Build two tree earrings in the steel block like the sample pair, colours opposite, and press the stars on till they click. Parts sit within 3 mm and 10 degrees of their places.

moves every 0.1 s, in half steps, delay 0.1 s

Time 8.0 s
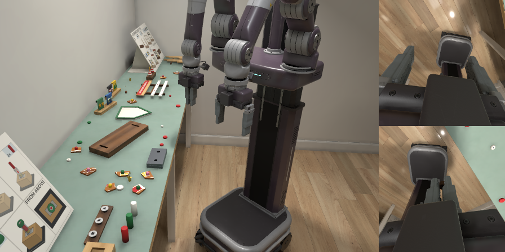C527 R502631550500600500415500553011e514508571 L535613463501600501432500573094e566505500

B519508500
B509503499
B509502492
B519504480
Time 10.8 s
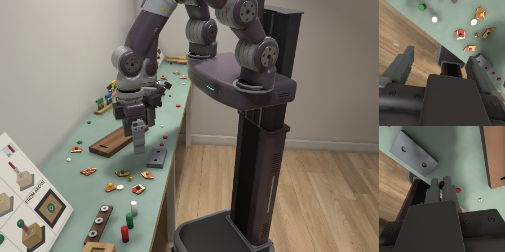C527 R464641517500600501422500563011e479518535 L465612440501600500458500591094e506505464

R527560419498476500500
R520556433498482500500
R514548450498488500500
R509536472498492500500
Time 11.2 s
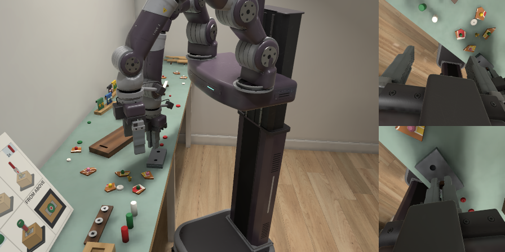C527 R469654500500600501413499549011e482532522 L465613439501600500458500591094e506505464

R506524488
R502512498
hold
R500498502498500500500
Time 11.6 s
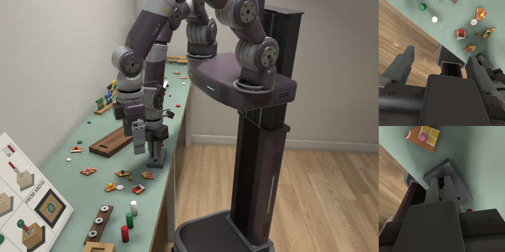C527 R471660496500600501411500546011e482538518 L465613439501600500458500591094e506505464

hold
hold
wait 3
R500500504
hold
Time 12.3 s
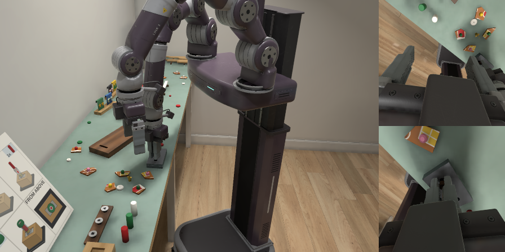C527 R471660495500600500411500546011e482538518 L465612439501600500458500591094e506505464

hold
hold
R500500502500500500495
R502504500
R502506500
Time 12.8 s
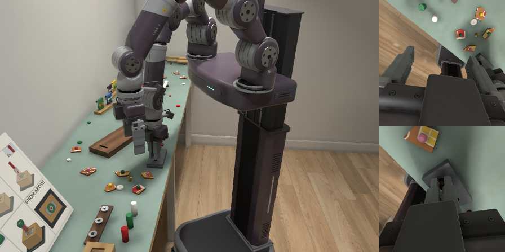C527 R470660496500600500411500546010e482538518 L465612439501600500458500591094e506505464

R502506502
R500506502
R500504502
R502504502
